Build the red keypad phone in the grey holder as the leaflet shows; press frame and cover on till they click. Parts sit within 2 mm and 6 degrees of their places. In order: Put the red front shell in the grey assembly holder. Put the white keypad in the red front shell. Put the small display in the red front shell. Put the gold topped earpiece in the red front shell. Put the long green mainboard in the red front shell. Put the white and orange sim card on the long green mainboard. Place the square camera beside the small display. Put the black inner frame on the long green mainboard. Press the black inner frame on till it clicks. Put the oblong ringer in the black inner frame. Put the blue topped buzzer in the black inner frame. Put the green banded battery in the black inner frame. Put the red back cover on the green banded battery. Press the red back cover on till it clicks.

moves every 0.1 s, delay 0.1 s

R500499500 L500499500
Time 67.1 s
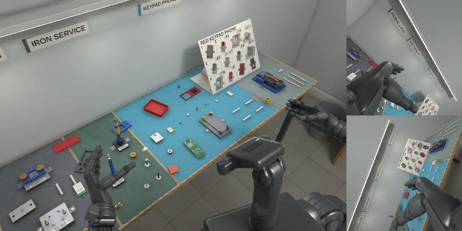C545 R612660416402487512508526596096t515488623i521606624m504606625r487607622l472604602e692722351 L461653358546493589589500454096t515512623i521394624m504394625r487393622l472396602e439728281

R500497499 L500497499
R501491498e498496503 L501491498e500494502
R501483497501500500500e497491503 L501484497501500500500e502488502
R501476497e498483501 L501477497e504481500
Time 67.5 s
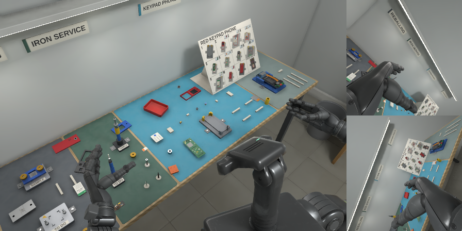C545 R612658416402487512508526596096t515488623i521606624m504606625r487607622l472604602e692722352 L462650357546493589589500454096t515512623i521394624m504394625r487393622l472396602e438727282

R501474498e499477500 L501473497e503476498
R501468499500500500500e500471501 L500468498e501469498
R500470500e501471500 L500470500e502471497
R499472500e501471499 L500472501500500500500e503473497
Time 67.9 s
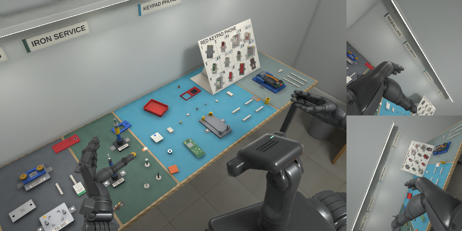C545 R613647415402486512508525596096t515488623i521606624m504606625r487607622l472604602e691713353 L462639356546492588589501454096t515512623i521394624m504394625r487393622l472396602e439718281

R499476501e500474497 L500476501e504477497
R500476501e500475497 L499476501e504477497
R500475501e501474497 L499476501e503476497
R500476501e501475498 L499476501e503476498
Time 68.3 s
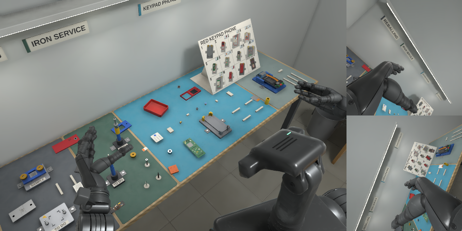C545 R613637415402486512508525596096t515488623i521606624m504606625r487607622l472604602e691702352 L462629356546492588589501454096t515512623i521394624m504394625r487393622l472396602e440708280

R499477501e500476498 L500477501e503477498
R499478502e499477498 L499477502e503477499
R499478502e499477498 L499478502e503478499
R500479502e499478498 L499480502e503479500
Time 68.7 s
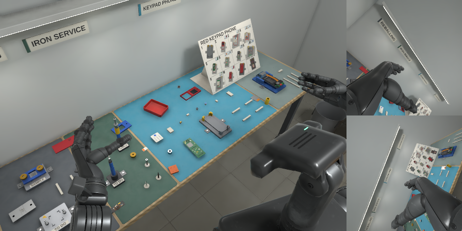C545 R613628415402487512508525596096t515488623i521606624m504606625r487607622l472604602e691692351 L462620356546492588589501454096t515512623i521394624m504394625r487393622l472396602e442698279

R500480502e499479500 L500480502499500500500e503480501
R499481503499500500500e497481500 L499481503e503481502
R499485503e495485499 L499484503e507486503
R499491503e495493500 L499492503e506493504
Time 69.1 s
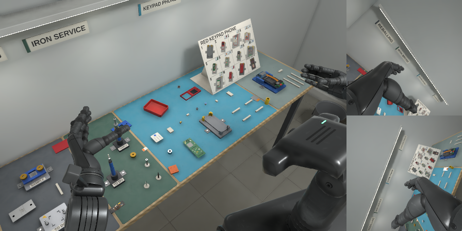C545 R612620416402487511508526596096t515488623i521606624m504606625r487607622l472604602e691684351 L462613357546493588589501454096t515512623i521394624m504394625r487393622l472396602e443690280

R499497502e496499501 Le503498503
Re498502502
hold
hold
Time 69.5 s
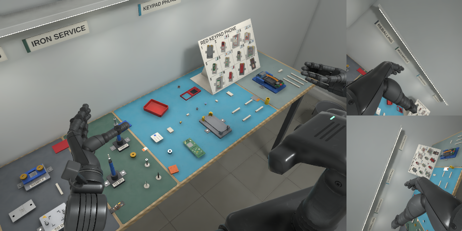C545 R612619416402487512508526596096t515488623i521606624m504606625r487607622l472604602e689683351 L462612357546493588589501454096t515512623i521394624m504394625r487393622l472396602e445689281

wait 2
Ri499500500m500495500r500499500
Ri497500500m500471496r500482501l500495503
R500500501i496500500m501447477r501452490l503467506
Ri495500500m502449460r502439461l507440489
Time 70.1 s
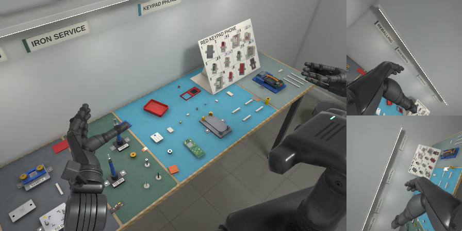C545 R612619416402487512508526596092t515488623i519606624m504585623r488594623l472600605e689683352 L462612357546493588589501454096t515512623i521394624m504394625r487393622l472396602e445689281

Rm502471456r502458450l507444459
Rl502473455
Rm500499490r501498482l501496474
Rm500499497
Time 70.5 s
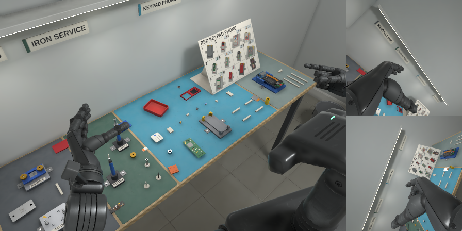C545 R612619416402487512508526596072t515488623i515605624m506544576r490540572l478538566e689683351 L462611357546493588589501454096t515512623i521394624m504394625r487393622l472396602e445689281

Rr500500498l501500498
Rr500500498
Rl500500498
Rl500500498
Rl500500498 B502499502
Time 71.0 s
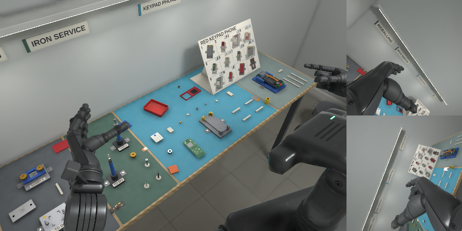C545 R612619416402487512508526596072t515488623i515605624m506543574r490540567l479539562e689683351 L462611357546493588589501454096t515512623i521394624m504394625r487393622l472396602e445689281

B509495510
B521489523
L500500506499500500500 B534483537
B545478548
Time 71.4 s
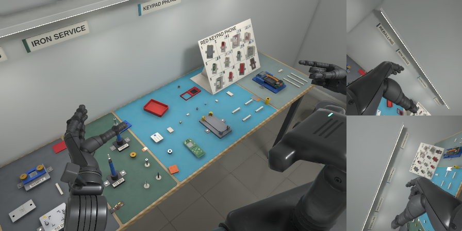C545 R608619422401487507504526597072t515488623i515605624m506543574r490540566l479539560e688683359 L460611357542492590591501458096t515512623i521394624m504394625r487393622l472396602e446689281

R501502507499500500500 B553474556
R500500503 B556473560
B557473561
B554475558
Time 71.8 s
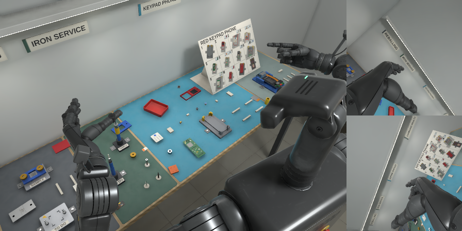C545 R590620454401487491488527596072t515488623i515605624m506543574r490540566l479539560e680682400 L454611365527494596596500473096t515512623i521394624m504394625r487393622l472396602e452689285

B549477552
B539481542
B528485531
B515492517
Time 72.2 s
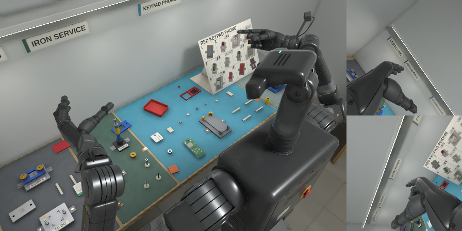C545 R570620476403487477475527593072t515488623i515605624m506543574r490540566l479539560e666683438 L448612370513494599599500487096t515512623i521394624m504394625r487393622l472396602e458689290

hold
hold
hold
hold
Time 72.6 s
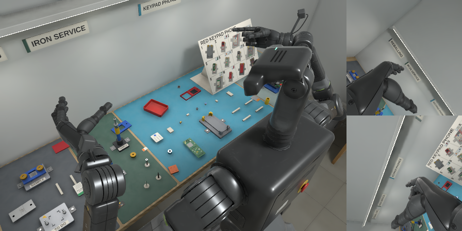C545 R567619477404487475473526593072t515488623i515605624m506543574r490540566l479539560e662683445 L448611368511493599599501489096t515512623i521394624m504394625r487393622l472396602e459689291

hold
hold
hold
hold
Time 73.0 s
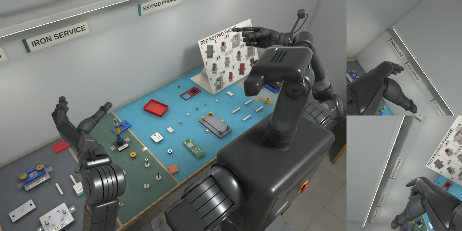C545 R567619478404487476473527593072t515488623i515605624m506543574r490540566l479539560e662683445 L448611369511493599599500489096t515512623i521394624m504394625r487393622l472396602e459689291

hold
hold
hold
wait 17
R491510502t500503501i500491502
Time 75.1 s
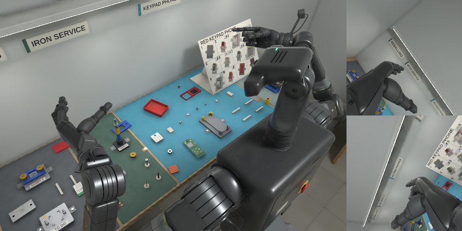C545 R567619478404487476473526593072t515488623i515605624m506543574r490540566l479539560e662683445 L448611369511493599599500489096t515512623i521394624m504394625r487393622l472396602e459689291

R482522504501500499500t500509502i500486502
R472536507505500493500t500511501i500484496
R465543508510500486500t500512500i500488492
R460549509515500481500t500509497i500491487
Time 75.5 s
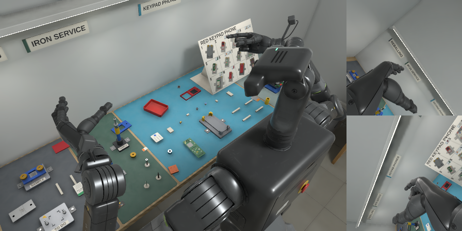C545 R560629479403493475474524594052t515498625i515588623m506543574r490540566l479539560e662684444 L448611369511493599599500489096t515512623i521394624m504394625r487393622l472396602e459689291

R458550509518499478500t500509492i500496492e503465517
R459550510520499475500t500510485i500497493e487479523
R462548510520498474500t501519493i501490499m500500499r500501498l500501499e468501526
R463547512520496474500t499501497i500499498m500501500r500501500e458512526
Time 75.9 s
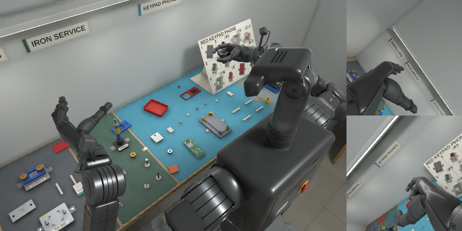C545 R544650483407528476478508597035t516512614i515580611m506543574r490540566l479539560e662674450 L448611369511493599599500489096t515512623i521394624m504394625r487393622l472396602e459689291

R465548514519494473500t500503499i501496499m500501500r500500499e458510524
R470548519519493472500t501514494i503486494m500500498r500500498l500500498
R476548522518492472500t500500497i500501499m500499500r500500501l500499500
R482549527518491472500t500495496i499506498r500500501
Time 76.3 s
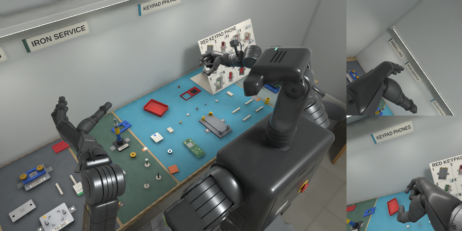C545 R532670489426565481469493595017t516524610i517568608m506544573r490540564l478539558e646678459 L447611369511493599599500489096t515512623i521394624m504394625r487393622l472396602e459689291

R486549530517490472500t499489499i498512502
R491550535516489472500
R494551538514488471500
R497552541513488472500
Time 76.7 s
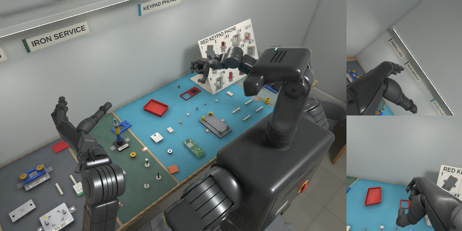C545 R528691502458590489452488587032t515514609i515580610m506543574r490540566l478539559e633679465 L447612369511493599599500489096t515512623i521394624m504394625r487393622l472396602e459689291

R497553541511488474500
R498552540509490477500
R497550538507491480500
R497540530504495488500
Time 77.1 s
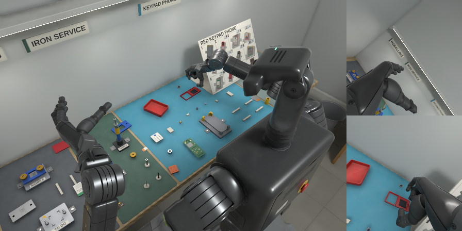C545 R529712518493600498437497577033t515514609i515580610m506543574r490540566l478539559e620679468 L447612369511493599599500489096t515512623i521394624m504394625r487393622l472396602e459689291

R496530522
R498516512
hold
R500500500
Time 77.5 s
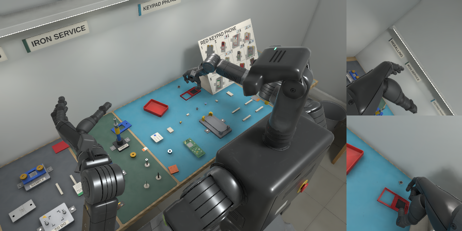C545 R528723526500600500434501575033t515514609i515580610m506543574r490540566l478539559e611681468 L447612369511494599599500489096t515512623i521394624m504394625r487393622l472396602e459689291

hold
hold
hold
R501499500
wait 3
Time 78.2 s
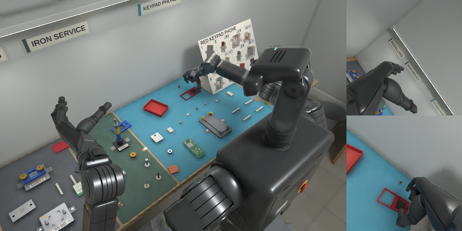C545 R528723526500600500434500575033t515514609i515580610m506543574r490540566l478539559e611681468 L447612369511493599599500489096t515512623i521394624m504394625r487393622l472396602e459689291

hold
hold
R501498500
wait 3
R500507500500499500500
R500517500500498500500
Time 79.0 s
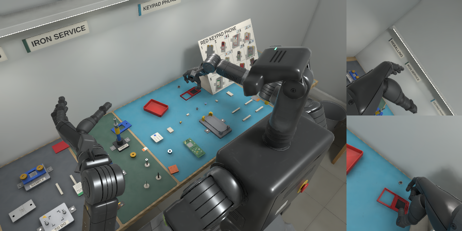C545 R528722526500600500434500575033t515514609i515580610m506543574r490540566l478539559e611681468 L447612369511493599599500489096t515512623i521394624m504394625r487393622l472396602e459689291

R499527499500497500500
R499529500
R499524500
R500518499500499500500
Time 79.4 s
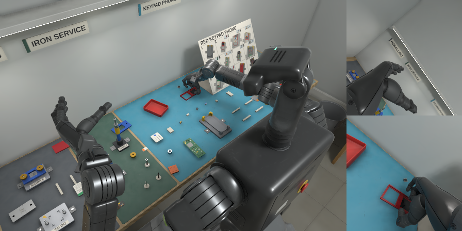C545 R527733526500600500432500573033t515514609i515580610m506543574r490540566l478539559e610684466 L447612369511493599599500489096t515512623i521394624m504394625r487393622l472396602e459689291

R500509499
hold
hold
R501499500
hold
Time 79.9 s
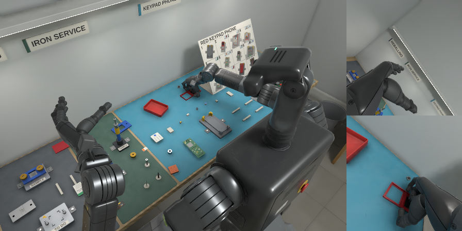C545 R527736526500600500431500573033t515514609i515580610m506543574r490540566l478539559e610686465 L447612369511493599599500489096t515512623i521394624m504394625r487393622l472396602e459689291

R501500500t501505498i501495498
hold
R501501500i501496498
R500502500t500501500i500499500
Rt500503500i500497500m500501498r500500498l501501499
